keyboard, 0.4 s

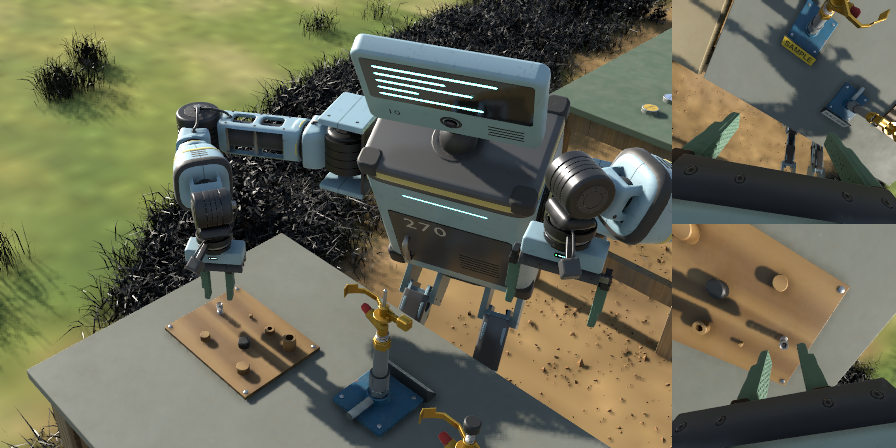R -222 1034 1201, 0 100 -1, -100 0 8, 34. L 328 749 853, 0 100 0, -90 0 43, 110. Base. Camera 1914, 1 58 81, 100 -2 0

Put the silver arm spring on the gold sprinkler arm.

R> a1 f16 s2
